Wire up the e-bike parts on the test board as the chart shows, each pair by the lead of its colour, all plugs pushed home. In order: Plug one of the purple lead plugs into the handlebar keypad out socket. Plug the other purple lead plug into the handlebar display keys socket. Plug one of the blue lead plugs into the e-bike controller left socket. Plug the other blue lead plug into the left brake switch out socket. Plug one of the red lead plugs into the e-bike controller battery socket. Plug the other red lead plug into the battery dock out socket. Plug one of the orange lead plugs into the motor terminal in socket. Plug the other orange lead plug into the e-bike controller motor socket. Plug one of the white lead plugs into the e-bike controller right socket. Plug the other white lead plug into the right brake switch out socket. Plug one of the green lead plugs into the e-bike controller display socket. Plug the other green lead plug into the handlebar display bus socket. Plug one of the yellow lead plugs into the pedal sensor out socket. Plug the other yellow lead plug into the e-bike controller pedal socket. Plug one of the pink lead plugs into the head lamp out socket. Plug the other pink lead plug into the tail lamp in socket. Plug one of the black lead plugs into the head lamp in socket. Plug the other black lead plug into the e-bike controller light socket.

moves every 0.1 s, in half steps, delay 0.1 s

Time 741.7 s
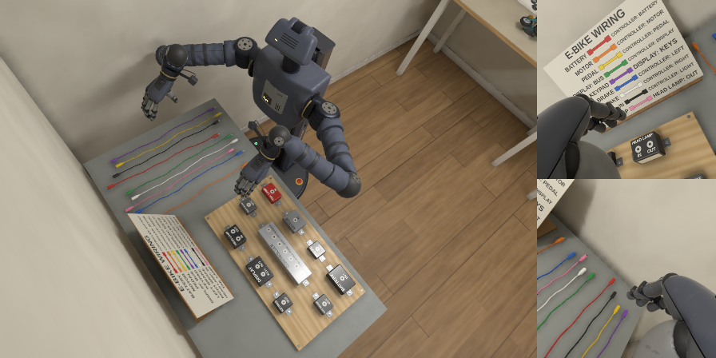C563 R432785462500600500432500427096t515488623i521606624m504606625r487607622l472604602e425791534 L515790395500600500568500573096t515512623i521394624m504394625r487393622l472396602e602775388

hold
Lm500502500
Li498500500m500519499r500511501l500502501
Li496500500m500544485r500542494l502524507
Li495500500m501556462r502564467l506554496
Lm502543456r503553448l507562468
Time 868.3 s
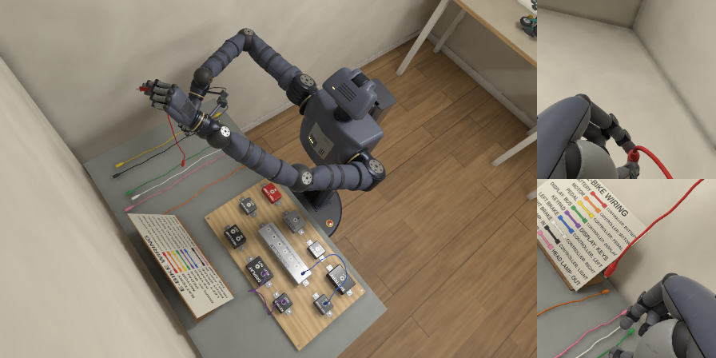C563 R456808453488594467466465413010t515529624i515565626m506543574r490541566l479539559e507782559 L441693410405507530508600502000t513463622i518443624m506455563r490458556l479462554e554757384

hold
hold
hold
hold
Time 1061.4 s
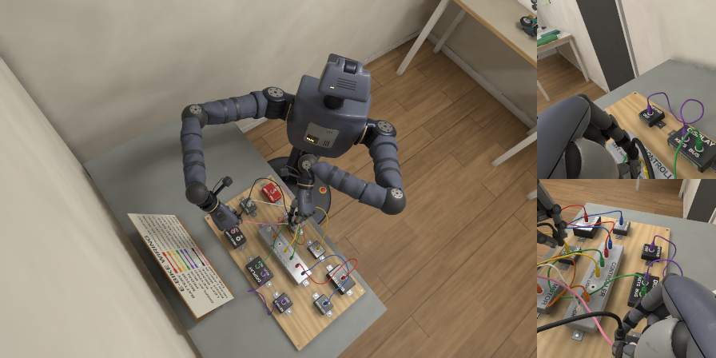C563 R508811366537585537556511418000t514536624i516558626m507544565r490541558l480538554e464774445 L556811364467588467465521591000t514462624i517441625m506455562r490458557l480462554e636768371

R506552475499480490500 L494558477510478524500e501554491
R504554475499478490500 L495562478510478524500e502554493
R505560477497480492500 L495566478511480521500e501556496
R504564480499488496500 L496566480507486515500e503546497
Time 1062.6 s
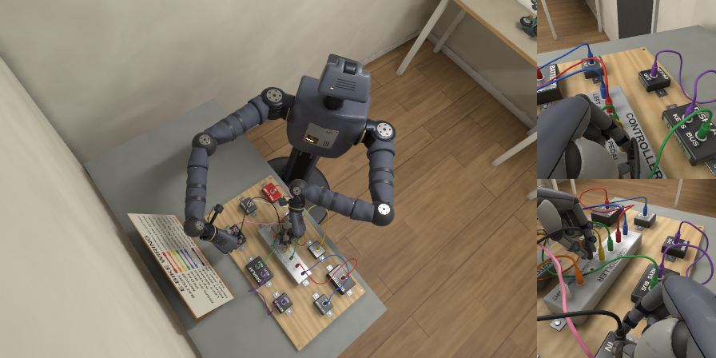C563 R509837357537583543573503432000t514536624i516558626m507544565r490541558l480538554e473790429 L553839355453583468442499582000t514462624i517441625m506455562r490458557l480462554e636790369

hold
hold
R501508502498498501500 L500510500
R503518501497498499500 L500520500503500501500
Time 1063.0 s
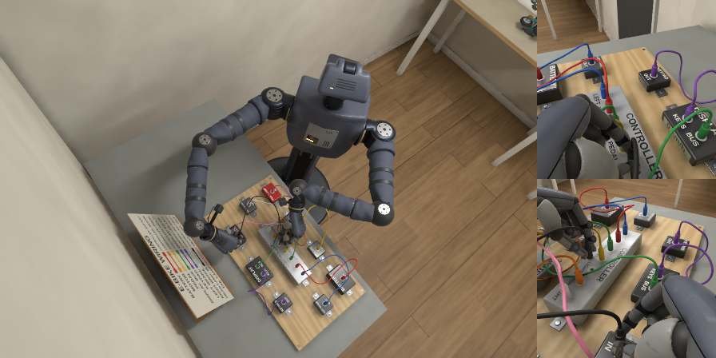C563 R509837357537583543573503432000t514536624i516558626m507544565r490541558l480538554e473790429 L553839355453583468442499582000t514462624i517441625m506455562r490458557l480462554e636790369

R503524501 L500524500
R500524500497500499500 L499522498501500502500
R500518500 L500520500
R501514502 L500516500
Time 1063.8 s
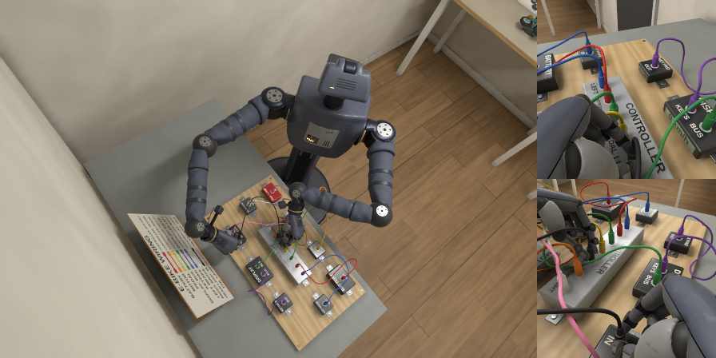C563 R510843357537583541573500432000t514537624i516558626m507544565r490541558l480538554e473793429 L553845355452582468442498582000t515462624i517441625m506455562r490458557l480462554e636794369

R498510501
hold
R498510501500500500500
R496510501498500494500 L496508501499500496500
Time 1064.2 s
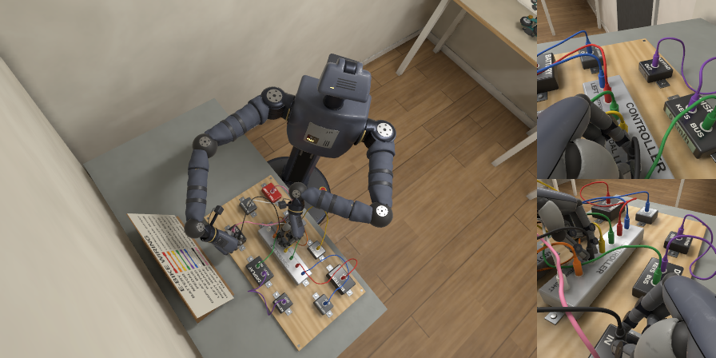C563 R510844357537583541573500432000t514537624i516558626m507544565r490541558l480538554e473793429 L553845355452582468442498582000t515462624i517441625m506455562r490458557l480462554e636794369

R492512503497500486500e498530507 L496510501494500494500
R492516501497500486500 L496512501494500494500
R494518500497500492500 L496516501496500495500
R498518501 L498516501
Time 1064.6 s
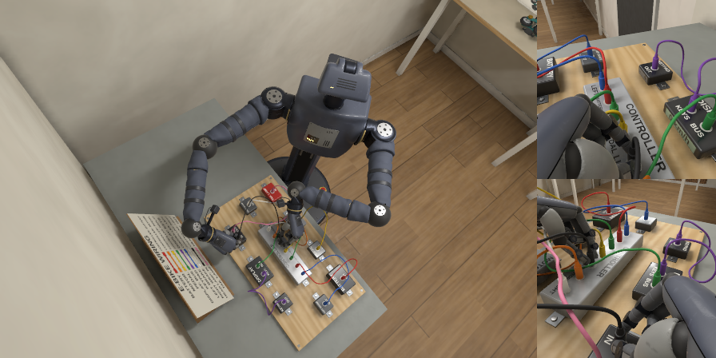C563 R509844357544581539573493432000t514537624i516558626m507544565r490541558l480538554e473797430 L553846356455582465442503582000t515462624i517441625m506455562r490458557l480462554e634794369

R498518501502500499500 L500516500
R498518501 L497516499
hold
hold
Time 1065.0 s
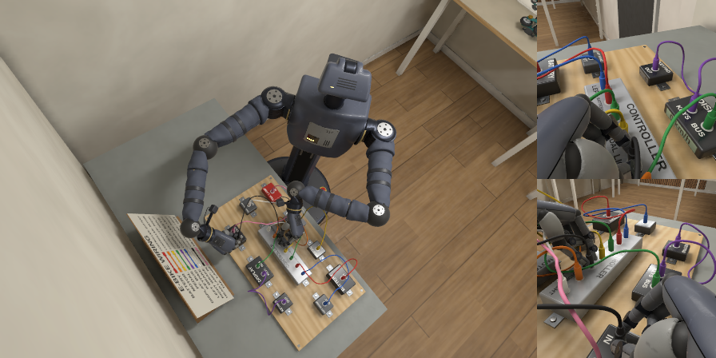C563 R509844357545581538573491432000t515537624i516558626m507544565r490541558l480538554e473798430 L553846356455582464442504582000t515462624i517441625m506455562r490458557l480462554e633794369

hold
R498520501 L499516496504500501500
R498520501501500504500 L499518496506500500500
R500522500 L499520496508502499500
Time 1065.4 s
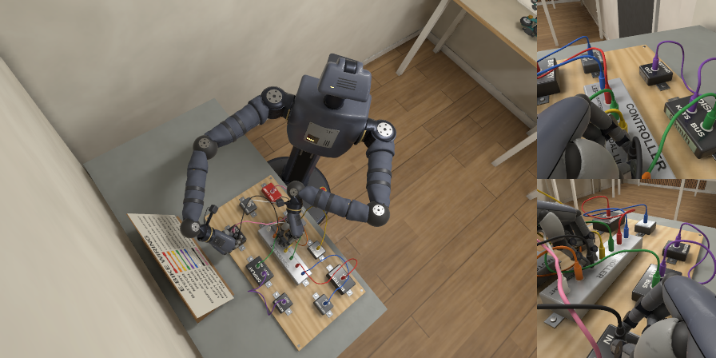C563 R509844357545581538573491432000t515537624i516558626m507544565r490541558l480538554e473798430 L553846356455582464442504582000t515462624i517441625m506455562r490458557l480462554e634795369

R500526500503500503500 L499522496
R498528501 L497524499e500504500
L497522497e498504501
R498522501 L497518499e498506501
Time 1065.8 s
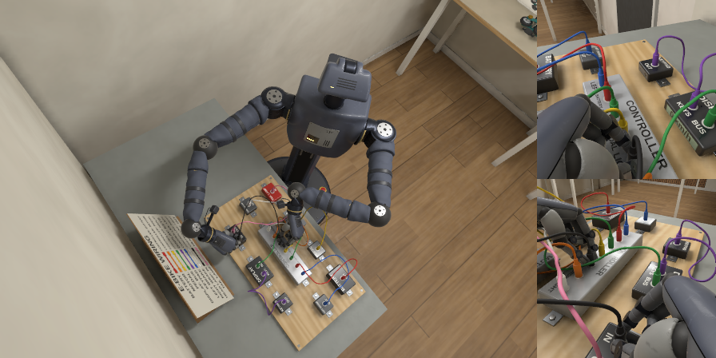C563 R509845357544581538573492432000t515537624i516558626m507544565r490541558l480538554e473798430 L553847355454582467443501582000t516462624i517441625m506455562r490458557l480462554e635795369

R498520501 Le496508501
R498514501 L497512499504500499500
R498508501 L497504499
R498502501 L497500499
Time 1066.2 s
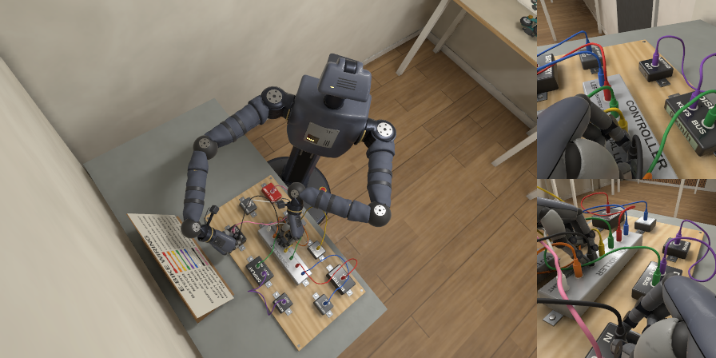C563 R509845357544581538573492432000t515537624i516558626m507544565r490541558l480538554e473798430 L553847355454582467443501582000t516462624i517441625m506455562r490458557l480462554e635795369

R498498501 L497496499
hold
hold
L498498501
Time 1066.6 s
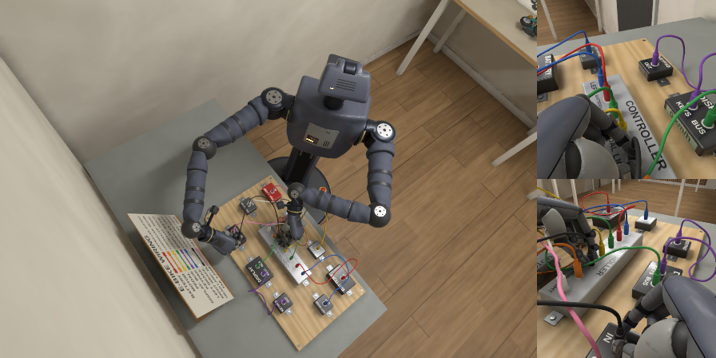C563 R509845357544581539573493432000t514537623i516558626m507544565r490541558l480538554e472798430 L553847355455583468443500582000t515462624i517441625m506455562r490458557l480462554e635794369

hold
Rt503520492i504481492l500500501 Lt501496498i500507497m500501508r500502506l499499505
Rt501507498i501493498l500500501 Lt501511500i498493500
Rt500499500i500501500l501500500 Lt501513500i498493500
Rt500498500i499502500l501500500 Lt501512500i498493500r500500503
R501500502t500497500i499503500 Lt500505500i499497500m500500503r500500503l500499501
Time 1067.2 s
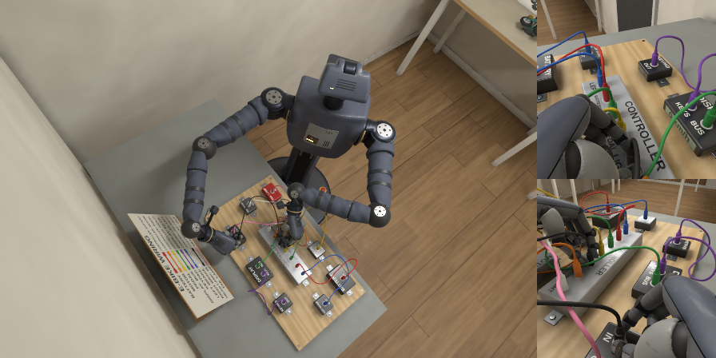C563 R509845357544581539573493432000t515536624i516560627m507544565r490541558l479538554e472798430 L553846355454583468443500582008t515469624i515436625m507456570r490460563l479462559e635794369

Rt500496500i499503500 Lt500503501i500501500r500500504
Rt500494500i499505499m500500502r500500503l500500502
Ri499503499r500499504 Lt499503502m500500502r500500501
Ri500501499m500500507l500501504
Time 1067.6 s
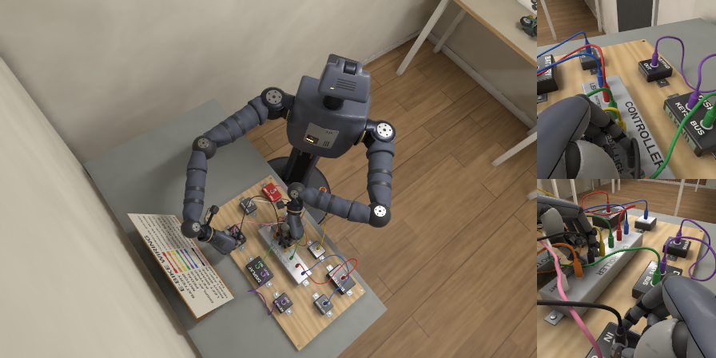C563 R509845357544581539573493432007t514532624i515564626m507544566r490540558l479538555e472798430 L553846355454583468443500582010t516471624i515435625m507457572r490460567l478461560e635794369

Rt501499501
Rm500500505r500500502l500501503
Rr500500502
R500496500m500500502r500500502 L501498502
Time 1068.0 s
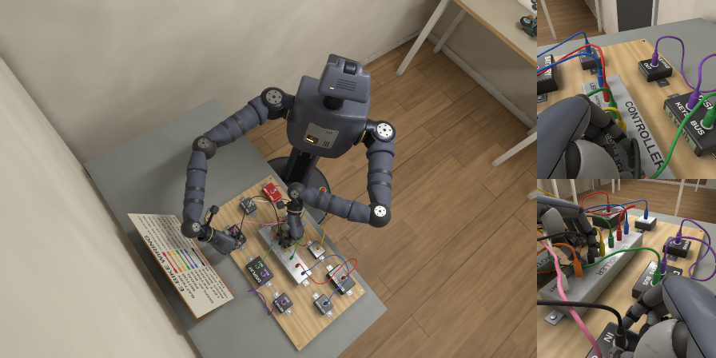C563 R509845357544581539573493432010t515529625i515565625m507544572r490540563l479539559e472798430 L553846355454583468443500582010t515471625i515435625m507457574r490460567l478461560e635794369

R497480497r500500502 L504480505e504486499
R491460492 L509456508e506470498
R488438489r500500502 L515430512e511460496
R485424488r500501501 L520412515t500501500
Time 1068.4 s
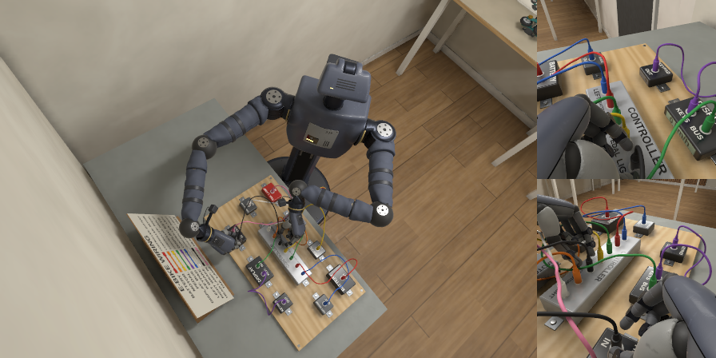C563 R508839356544581539573493432010t515529625i515565625m507544574r490540565l479539559e473796430 L554840356454583468443500582012t515473625i515435625m507457574r490460567l478461560e636791369

R485414486 L522406514t500498499
R484416484e514456478 L522408514e518446503
R484416484 L520408516
R485414488 L522408520t500499500e515446506
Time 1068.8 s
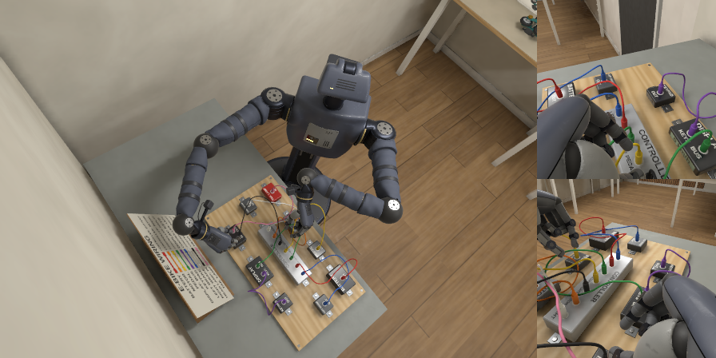C563 R504822353544581539573493432010t515529625i515565625m507544574r490540566l479539559e475788427 L559820360454583468443500582011t515472624i515435625m507457574r490460567l478461560e640781369

R487416492 L525410525e517424513
R487416494 L525414532e521396525
R491426499 L527428535e523394532
R497436503 L525444536e522410535
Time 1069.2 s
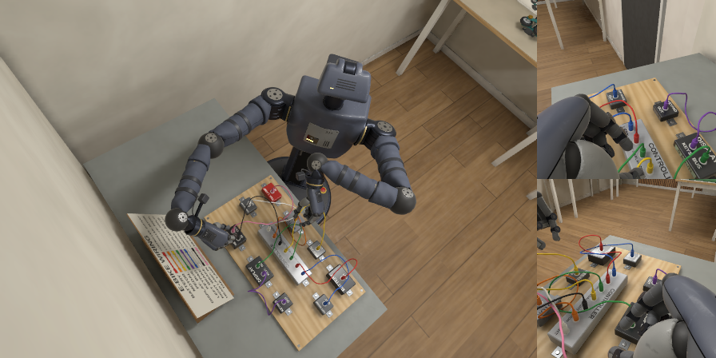C563 R501804351544581539573493432010t515529625i515565625m507544574r490540566l479539559e480780422 L564802365454583468443500582010t515471624i515435625m507457574r490460567l478461560e644765372

R501456508 L520464529e516438528
R503472509 L514480523e509462520
R502488506 L506492513
hold
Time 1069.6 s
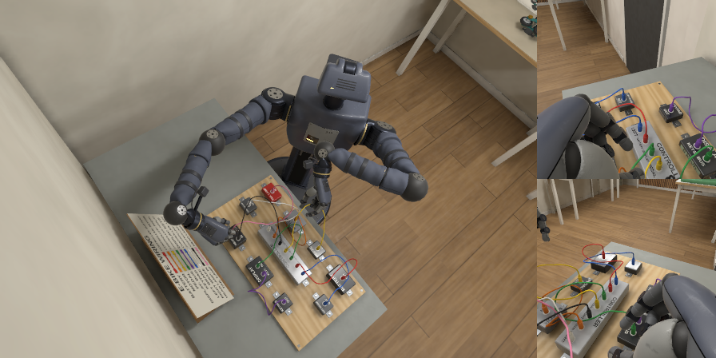C563 R501795353543581539573493432010t515529625i515565625m507544574r490540566l479539559e481775422 L568795371454583468443501582010t515471624i515435625m507457574r490460567l478461560e648750377

hold
hold
hold
hold
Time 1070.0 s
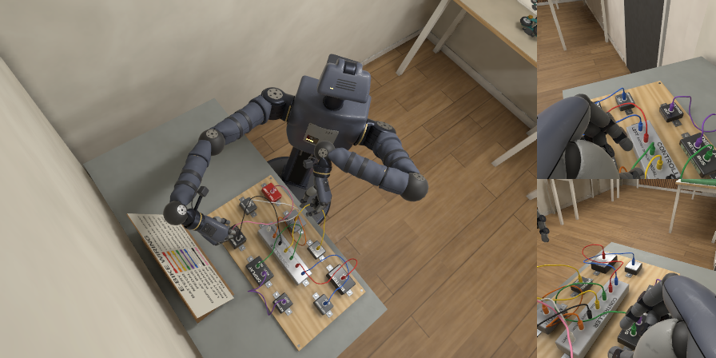C563 R501795353544581539573493432010t515529625i515565625m507544574r490540566l479539559e480774423 L568795371454583468443500582010t515471624i515435625m507457574r490460567l478461560e648750378

hold
hold
hold
hold
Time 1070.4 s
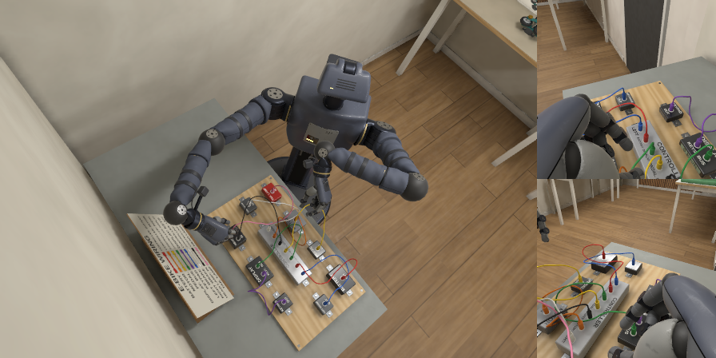C563 R501795353544581539573493432010t515529625i515565625m507544574r490540566l479539559e480775423 L568795371454583468443500582010t515471624i515435625m507457574r490460567l478461560e648750378

hold
hold
hold
hold
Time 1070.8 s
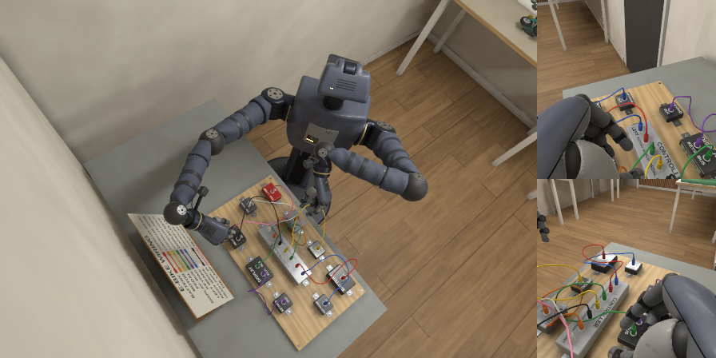C563 R501795353544581539573493432010t515529625i515565625m507544574r490540566l479539559e480775422 L568795371454583468443500582010t515471624i515435625m507457574r490460567l478461560e648750378

done
